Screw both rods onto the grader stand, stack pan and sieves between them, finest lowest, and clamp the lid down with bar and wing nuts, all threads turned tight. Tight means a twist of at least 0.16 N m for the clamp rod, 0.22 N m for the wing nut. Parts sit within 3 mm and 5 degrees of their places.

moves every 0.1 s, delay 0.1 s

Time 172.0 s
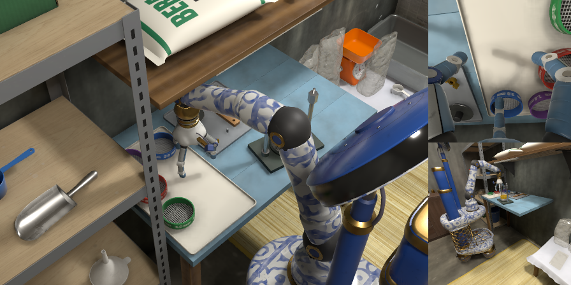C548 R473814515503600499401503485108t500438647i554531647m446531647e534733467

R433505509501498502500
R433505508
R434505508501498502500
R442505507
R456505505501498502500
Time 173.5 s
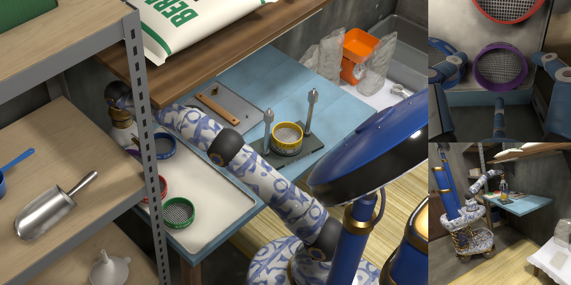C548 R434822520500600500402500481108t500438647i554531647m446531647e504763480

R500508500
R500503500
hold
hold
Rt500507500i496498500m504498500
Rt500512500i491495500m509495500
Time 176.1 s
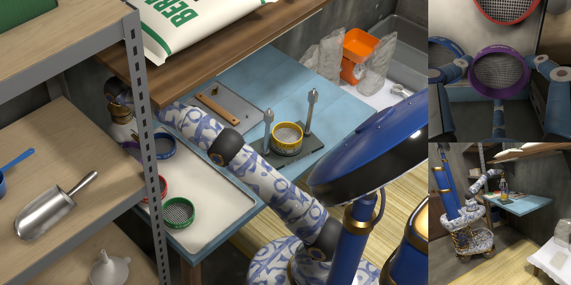C548 R434815519500600500402500481085t500448647i544523647m456523647e504763480

Ri473489494m527488494
hold
hold
R513499499
R529497497500501500500
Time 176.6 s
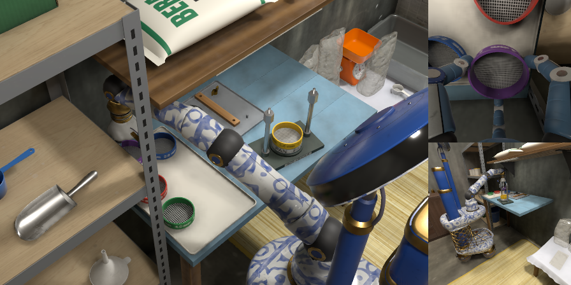C548 R435815519500600499402500481085t500448647i544523647m456523647e506761479

R546495494
R556497492500501499500
R561498491
R563498491500501498500
R562498491
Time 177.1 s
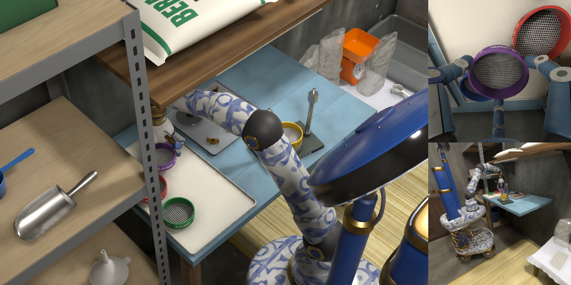C548 R463814516500600500402500483085t500448647i544523647m456523647e529736469

R563498492499501499500
R563498494499501499500
R563497494499501498500m528489494
R561496493499501498500
R562496492
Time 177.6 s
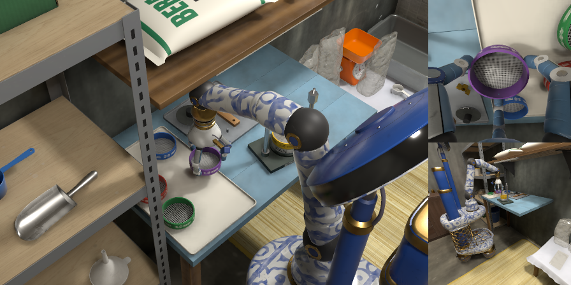C548 R496813512500600500401500484085t500448647i544523647m456524647e551725457

R562496491
R561495490
R562495491
R562494494499501499500
R562493500499502499500
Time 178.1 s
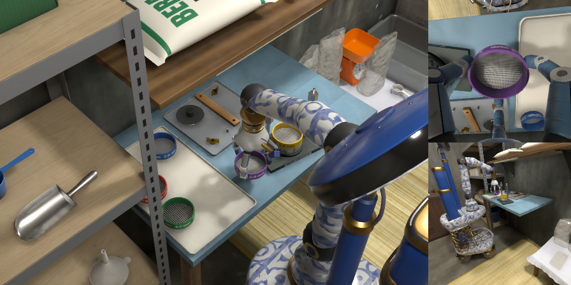C548 R528811507499600499401499485085t500448647i544523647m456524647e569722441

R560491508499504498500i472489494
R556490520500506498500
R552489529500507499500
R541490534500507499500
R527492535500506498500
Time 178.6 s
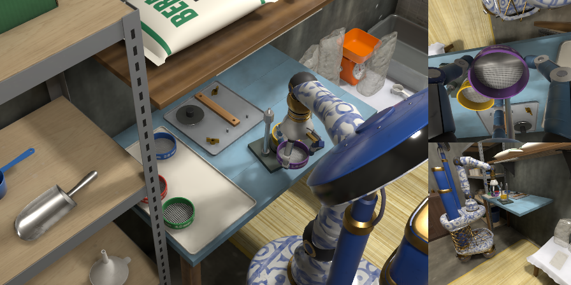C548 R555806517499600499400499495085t500448647i543524647m456524647e571723440

R510495536
R495498535501502499500
R485501534
R482502533
R484501527
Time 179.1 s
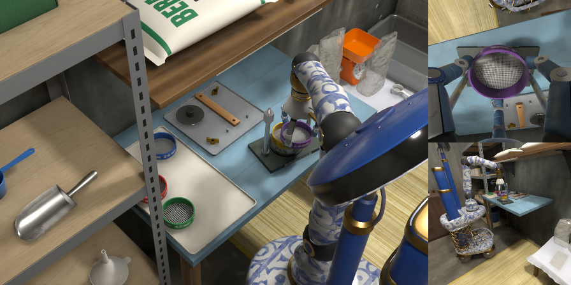C548 R555806533500600499400500499085t500448647i543524647m456524647e564723453

R488500519
R494500510i472490494m528490494
hold
R500499500500500500500
hold
hold
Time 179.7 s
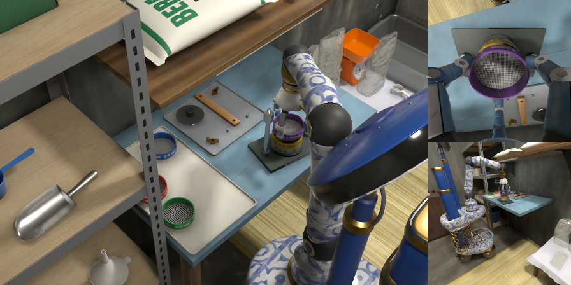C548 R550806540500600499400500498085t500448647i543524647m456524647e559725462

R500500500
R500501500
R500502501
R500504501
R500505500
R500504499
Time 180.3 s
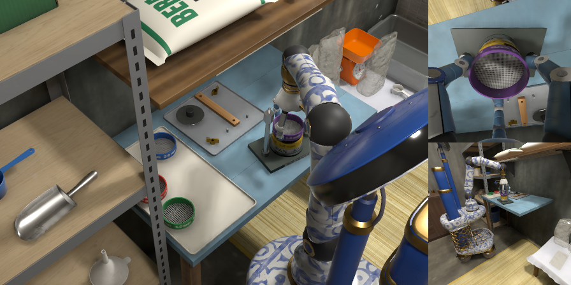C548 R550807540500600499400500498085t500448647i543524647m456524647e559725462

R500503500
R500503500
R500504500
R499504500
R499504501
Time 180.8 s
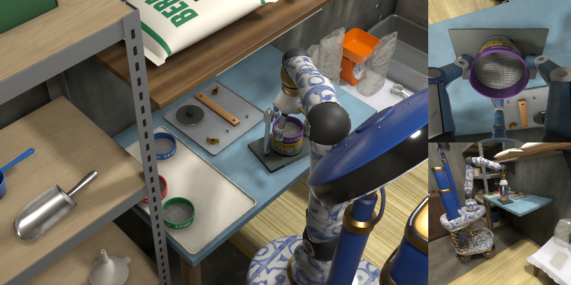C548 R550809540500600499400500498085t500448647i543524647m456524647e559725463

hold
R500499500
hold
R500500500
hold
hold
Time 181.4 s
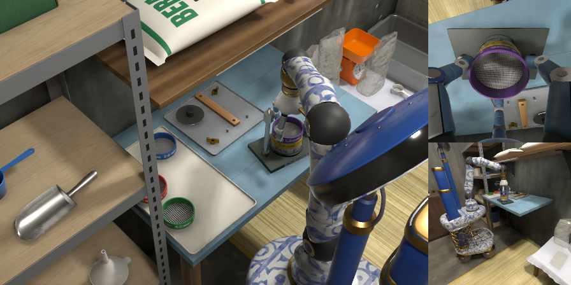C548 R550810540500600499400500498089t500446647i545525647m454525647e559725463

hold
Rt500510499i481493497m519493497
Rt500502500i495498500m505498500
Rt500499500i501500500m499500500
Rt500498500i501501500m499501500
Rt500498500i501501500m499501500
Rt500498500i501501500m499501500
Rt500494500i506504500m494504500
Rt500492500i508506500m492506500
Rt500494500
Rm497503500
hold
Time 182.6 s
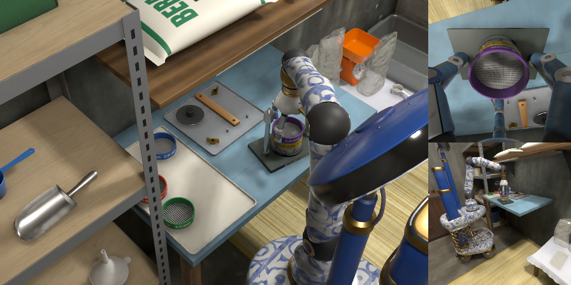C548 R550810540500600499400500498108t500438647i554531647m446531647e559725463

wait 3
R500498500
R500493500
R500487499
R502483496500499500500
R505482489500497501500
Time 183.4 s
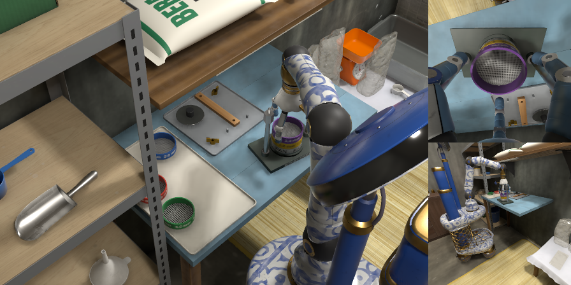C548 R550805539500600499400500498108t500438647i554531647m446531647e560725461

R510486475499493501500
R513492460499488502500
R511498450499484503500
R504503448498483503500
R491507455498483503500
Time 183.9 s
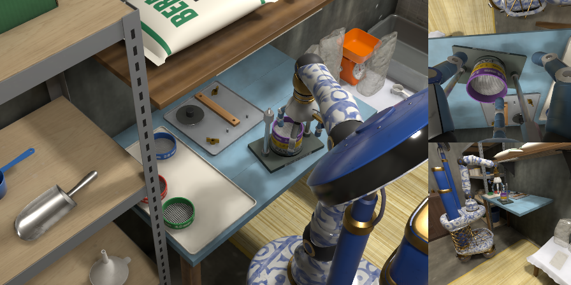C548 R555802519496600498403496476108t500438647i554531647m446531647e571723442

R477509466498483503500
R461511478499483503500
R448513488499483503500
R440513498499484503500
R437513506499484503500
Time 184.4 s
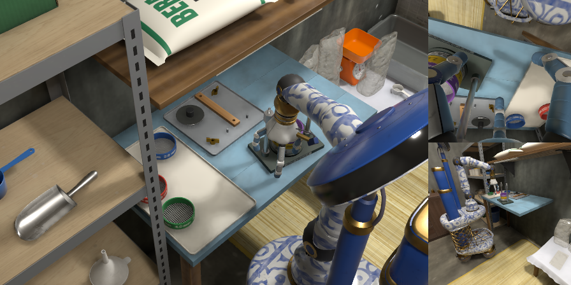C548 R537807508493600495413492451108t500438647i554531647m446531647e573723438

R435513512500482504500
R437513516501481504500
R438513520502480505500
R439513525502479505500
R440512529502478506500
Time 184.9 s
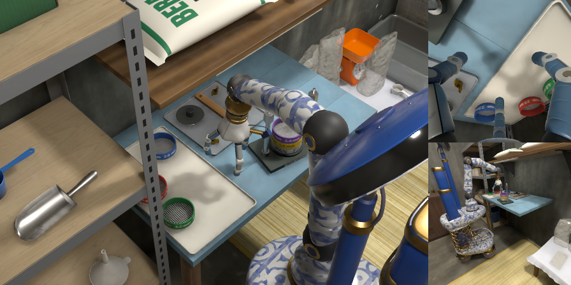C548 R501814518489599493438488422108t500438647i554531647m446531647e552725459

R441512531503478506500
R442510532503478506500
R442508532503478505500
R441504529504477505500
R443500523504478505500
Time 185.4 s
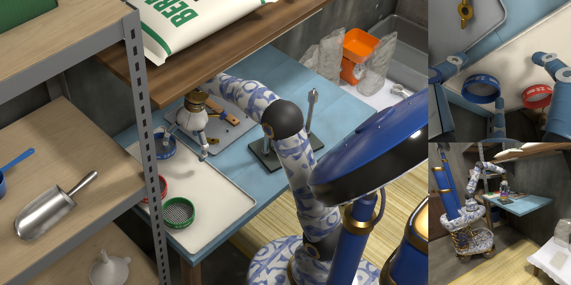C548 R471818533485599491476488404108t500438647i554531647m446531647e532738479

R453496514503483504500
R468495507502489503500
R484496503502495502500
hold
hold
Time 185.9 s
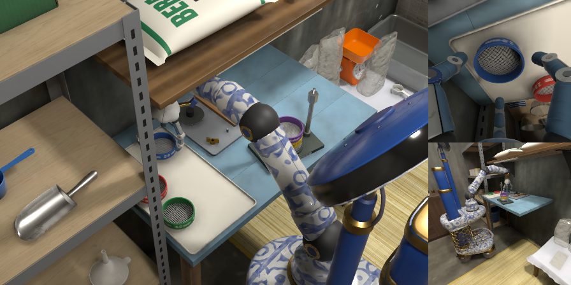C548 R456817537484598492494490401108t500438647i554531647m446531647e524747485

R500500500500500501500
hold
R500502500500500500500
R500506501501500498500
R499511500502500497500
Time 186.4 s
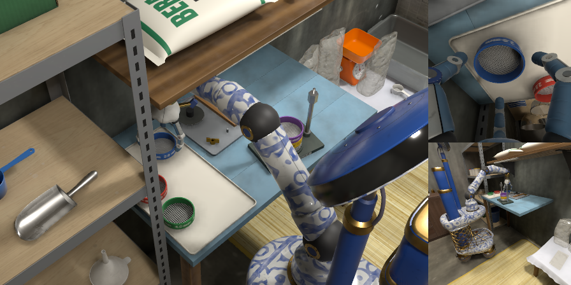C548 R456817537483598492494490401108t500438647i554531647m446531647e524747485

R498515499502500496500
R499516499502500496500
R500513500502500497500
R500508500501500498500
R500504500
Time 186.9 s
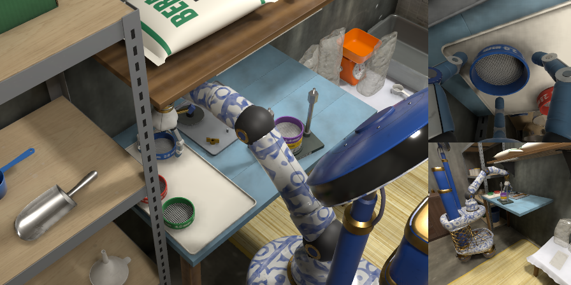C548 R456825537490599495494494400108t500438647i554531647m446531647e521749485

hold
hold
Rt500504500i499500500
Rt500510500i495497500m505497500
Rt500514500i490494500m510494500
Rt500509500i490494500m510494500
